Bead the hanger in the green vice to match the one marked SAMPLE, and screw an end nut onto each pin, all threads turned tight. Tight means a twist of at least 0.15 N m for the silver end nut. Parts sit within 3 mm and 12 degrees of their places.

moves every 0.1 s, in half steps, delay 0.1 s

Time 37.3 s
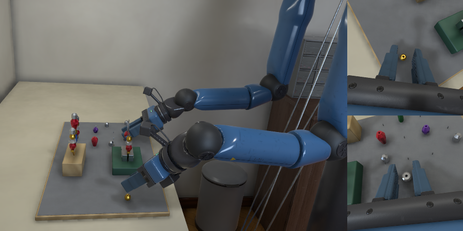C521 R469620509418556489486500599028e594575537 L483613427436570533545500589028e597575431

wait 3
R500502500
hold
R500500500
hold
hold
R500484500
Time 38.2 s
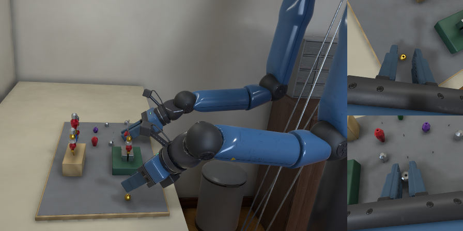C521 R469621509418555489486500599017e593575537 L483613427436569533545500589028e597575431

R503464495
R513440475
R522426452500498500500
R529424435500496500500
R535428427500494500500
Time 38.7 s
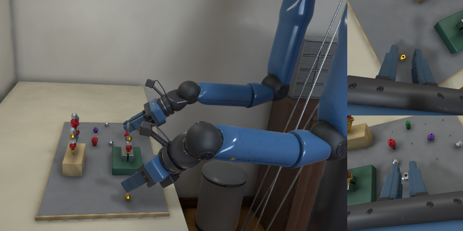C521 R472609504418556488486500599017e595575537 L483613427436570533545500589028e597575431

R536430425
R534436428498496499500
R524450446498496499500
R515468464
R505484482500498500500
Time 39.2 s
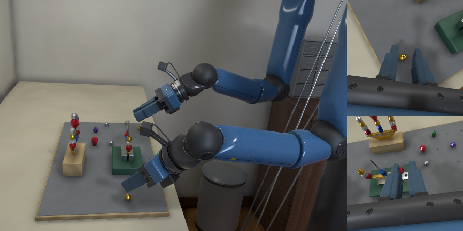C521 R480592485418556485482500598017e595575536 L483613427436569533545500589028e597575431

hold
hold
hold
R482500495 L492518504
R462500488 L484536508
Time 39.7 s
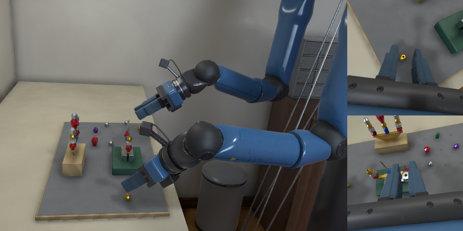C521 R481590483419556484481500598017e594575535 L483613427436569533545500589028e597575431

R459502488 L484540508
R467506491 L489536505500500500472
R482508495 L496522502
R494510498
R500514500
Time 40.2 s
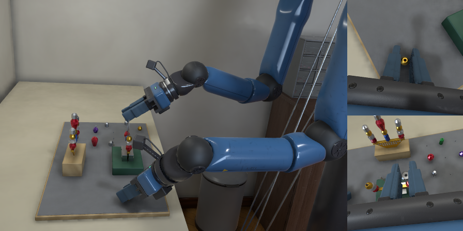C521 R472592480419556484481500598017e587574531 L480622428436569533546500589015e595575430

R502516501
R500524500
R498530499500500500511 L500502500
R500528500
R500522500 L500500500
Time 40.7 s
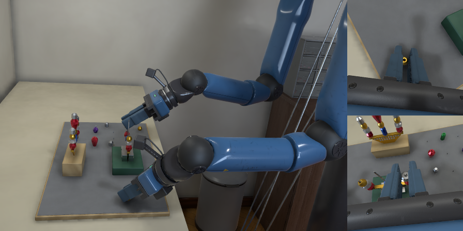C521 R472598480419556484481500598017e587574532 L480622428436569533545500589014e595575430

R500512500
hold
hold
hold
R502500501
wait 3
R510492503 L500482500
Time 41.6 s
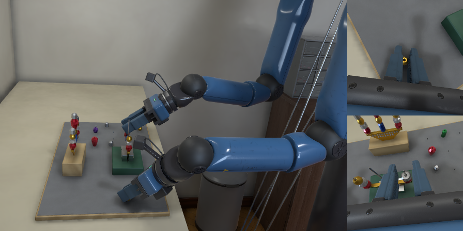C521 R472600481419556484481500598028e588574532 L480622428436569533545500589014e595575430

R523484509 L501462506
R532486530500502500500 L502444528500502500500
R534494556500506500500 L504430554
R523512578501510498500 L502426573500502500500
R511524591501512498500 L503430583
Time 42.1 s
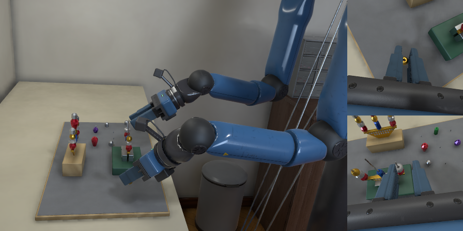C521 R478598487418556486483500599028e595575536 L481610434436570533546500589014e596575430

R505530594500512500500 L502434587500504500500
R504532596500512500500 L502434587
R505532594500514497500 L502434584
R505530594501514498500 L502438580503504500500
R506530592501512498500 L503452561
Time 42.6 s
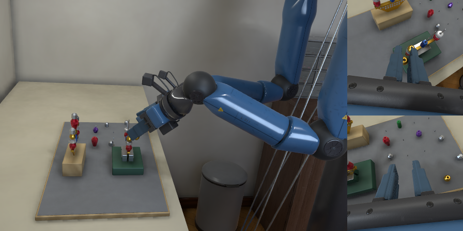C521 R480606513418557495495501600028e605575540 L481592457437570534547501588014e594575431

R506526585501512498500 L502468538
R505520562500510500500 L502486518
R502512538500506500500 L499496504
R500504517
hold
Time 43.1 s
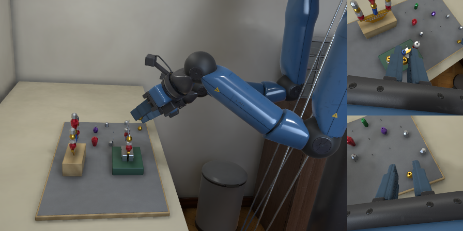C521 R482612532419558503503500600028e609575540 L482584467437570535549500587014e591575432

R500500500
hold
R500502500 L498500503
R491518499 L484500513
R481534499 L469500522
R483538500 L465502525
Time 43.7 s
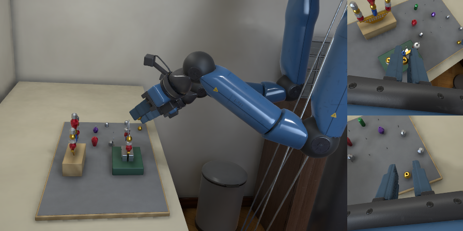C521 R481614533419558503504500600028e608575540 L481584468437569535549500587014e589575433

R488536499500500500472 L471504521
R496522499 L485508511
R500506500 L495510504
L500514500
L501518498
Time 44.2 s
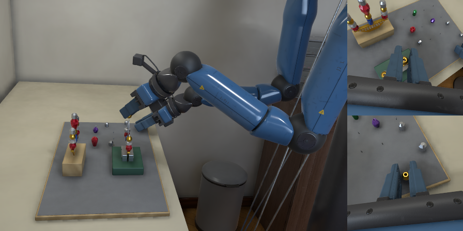C521 R478621532419558503504500600014e605575539 L474586473438570535549500587014e583574434

L501534498
L500554500500500500514
L500552500
L500540500
L502522501
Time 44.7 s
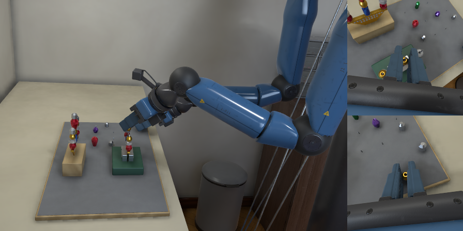C521 R478621532419558503504500600014e605575539 L474596472437570535549500587014e587575433

hold
L500500500
hold
hold
R500500500
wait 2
R500484500 L508490496
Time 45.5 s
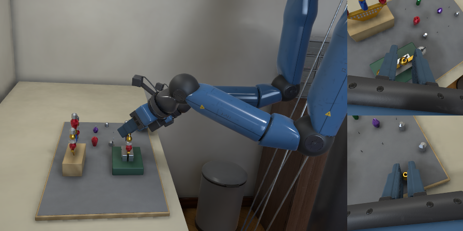C521 R478621532419558503504500600014e605575539 L474599472437569535549500587028e587575433

R501468496 L517478490
R503454475500496500500 L522460479500498500500
R503444451500494500500 L518448464500494503500
R504446429500490500500 L499462438504486508500
R505452413500488500500 L481484416506480512500
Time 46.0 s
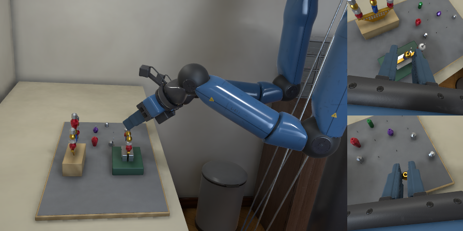C521 R479610525419558501501500600014e605575540 L478590466435568534546500589028e590575432

R504456407500488500500 L472498404505478513500
R504456407500488500500 L471504406504476512500
R506456409498486499500 L477524422502480511500
R506456409498486499500 L483544441501484508500
R506458411500488500500 L491544467501490506500
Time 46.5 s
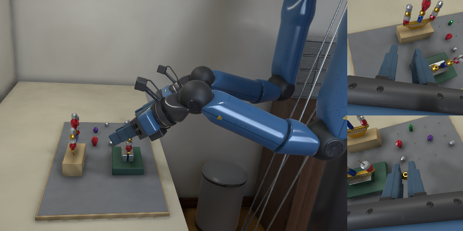C521 R480598500419558491489500599014e600575539 L471593443423559523528500596028e595575431

R504460417500490500500 L498532486
R504470439500492500500 L500518497
R502482462498494499500
R501492481
R501496496500498500500
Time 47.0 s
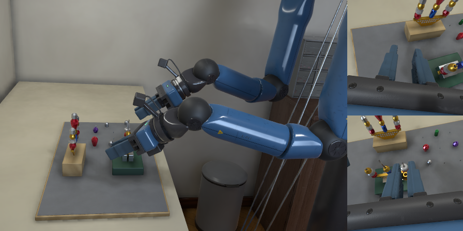C521 R481590483420558485482500598014e593575535 L470599440421558520525500597028e596575431

hold
hold
R480500493
R461502490
R459502488
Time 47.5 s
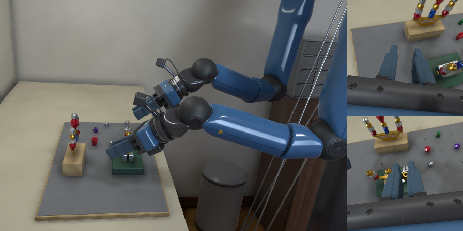C521 R478590482420558485481500598014e592575534 L471599440421558520525500597028e596575431

R467504491
R482508495
R494512498
R500514500
R500516500500500500514
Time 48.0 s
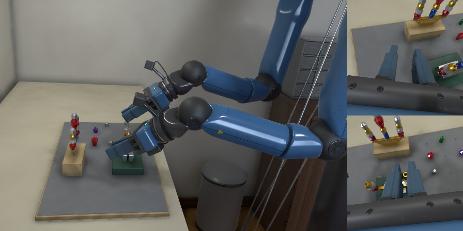C521 R472592480420558485481500598014e586574531 L470599440421558520525500597028e596575431

R500524500
R500528500
R500518500
hold
hold
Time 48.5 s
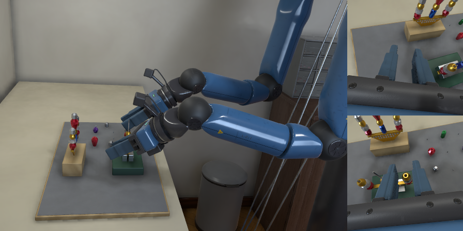C521 R472598480420558485481500598028e586574531 L470599440421558520525500597028e596575431

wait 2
R510492503
R518484505
R508470516499500502500
R486462527499500504504
R458488532498500506500
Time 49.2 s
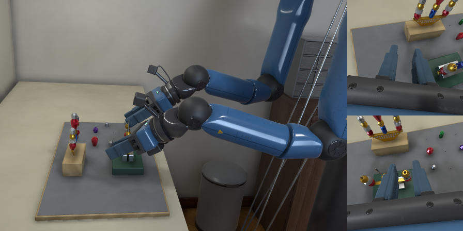C521 R474594482420558485481500598028e588574532 L470599440421558520525500597028e596575431

R437522534498500506500
R430548534498500506500
R435560530500500507500
R442562527500500507500
R450556526498500506500
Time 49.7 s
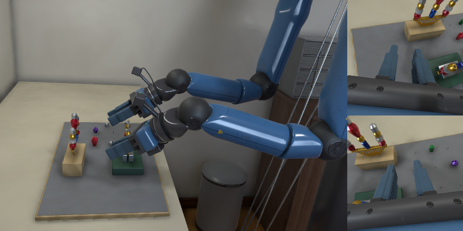C521 R459601491417553484481500598032e581573531 L470599440421558520525500597028e596575431

R462540520
R475526512
R489514505
hold
hold
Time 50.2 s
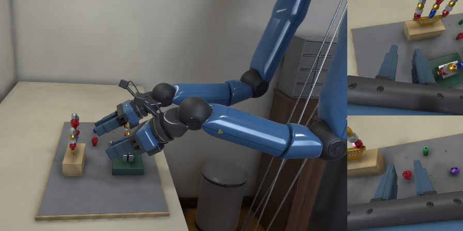C521 R450611495415551483481500598032e575572530 L470599440421558520525500597028e596575431

R502498501
R500502500
R491518499
R482534495
R483538496
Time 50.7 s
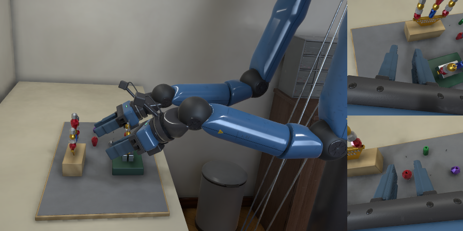C521 R449612495415551483481500598032e574571530 L471599440421558520525500597028e596575431

R490534497500500500468
R496522499
R498506499
hold
hold
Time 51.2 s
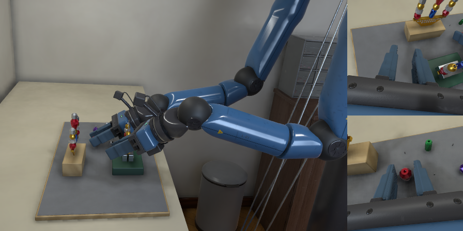C521 R446619494415551483481500598032e569570529 L470599440421558520525500597028e596575431

hold
hold
hold
R502482501
R504462501
R518436505
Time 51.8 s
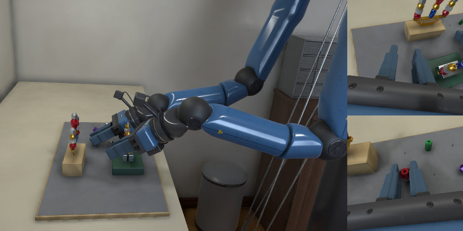C521 R446618494416551483481500598020e570570529 L470599440421558520525500597028e596575431

R535416510
R552410510
R564414506
R577432491
R588452472
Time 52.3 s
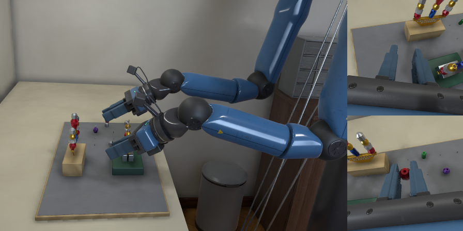C521 R457597496416551483481500598020e582574533 L470599440421558520525500597028e596575431

R591472454500498503500
R584480440
R569474426500498500500
R551464421
R529466438
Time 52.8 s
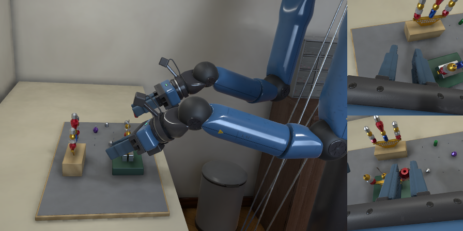C521 R480587483415550483480500598020e595575536 L471599440421558520525500597028e596575431

R513476458
R506488477
hold
R500498500
hold
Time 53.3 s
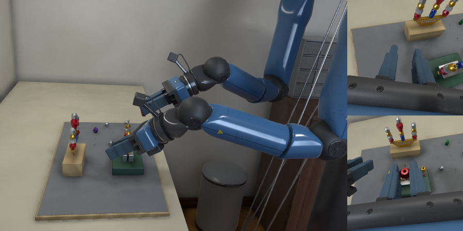C521 R484582473415550482480500598020e592575533 L470599440421558520525500597028e596575431

R497498498
R479500492
R459500488
R455502488
R464506489
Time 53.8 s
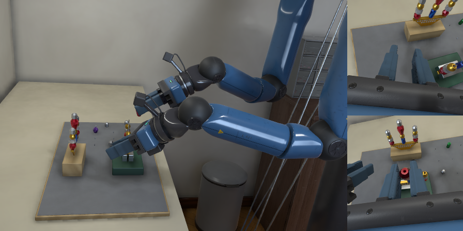C521 R480582472415550482479500598020e589574531 L471599440421558520525500597028e596575431

R480508493
R494510498
R500514500
R502518501
R500526500
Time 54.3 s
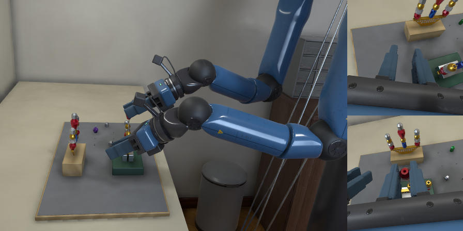C521 R474585470415550482479500598020e585574528 L470599440421558520525500597028e596575431

R500534500500500500511
R500536500
R500528500
R502516501
hold
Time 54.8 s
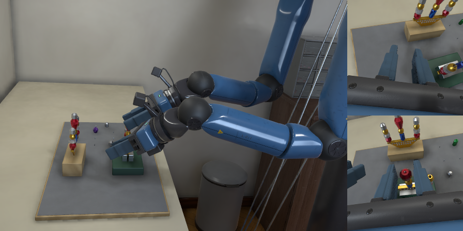C521 R474593470415550482479500598031e587574529 L470599440421558520525500597028e596575431

hold
hold
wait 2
R513492502
R526484508500500497495
R529488532503504490500
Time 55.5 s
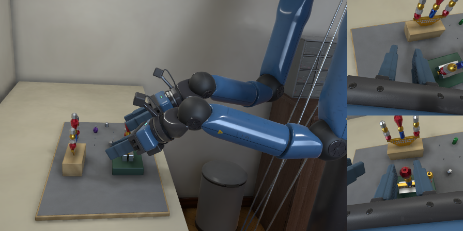C521 R476593471416551482479500598031e588574530 L470599440421558520525500597028e596575431

R524498556504508481500
R510512573505510472500
R496522578506512467500 L500500500
R489526578504512466500
R487526577504514466500
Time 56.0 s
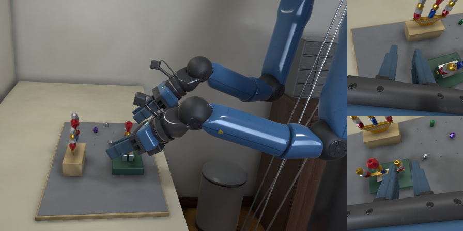C521 R480595488428569491488500599026e589575532 L471599440421558520525500597028e596575431

R483526576504514466500
R479528575503514465500
R471530572501512464500
R465530571500512466500
R457530568501514467500
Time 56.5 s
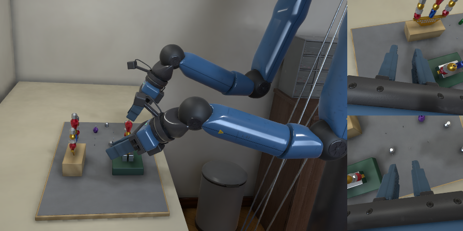C521 R473603508454589499500501600026e576572531 L471599440421558520525500597028e596575431

R451532566501514467500
R445532564499512467500
R445532561497512466500
R449528555496512470500
R454526548497510473500
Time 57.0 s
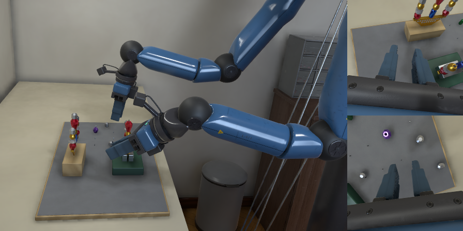C521 R459612526485599502512500599026e550561533 L470599440421558520525500597028e596575431

R462522539498508479500
R472514529499506484500
R486508517499504492500
R494502508500502497500
hold
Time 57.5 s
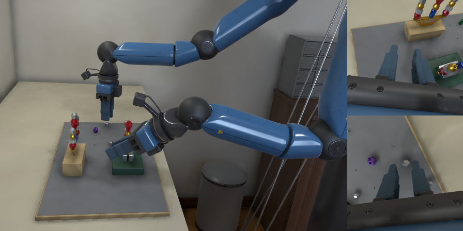C521 R451616534500600500518500598026e530544536 L470599440421558520525500597028e596575431

hold
hold
R500516500
R500530500
R503532500
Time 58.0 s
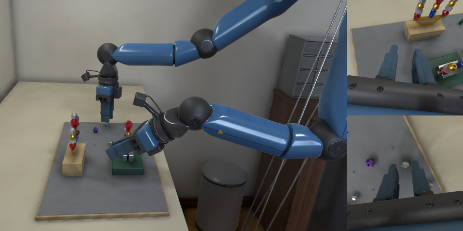C521 R451619534500600500518500598026e530543537 L471599440421558520525500597028e596575431

R500528500
R500518500
hold
hold
R502498501500500500474
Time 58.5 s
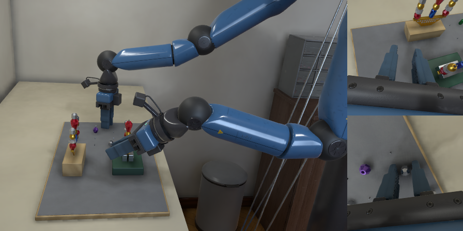C521 R451624534500600500518500598026e527541537 L470599440421558520525500597028e596575431

hold
R500500500
hold
hold
hold
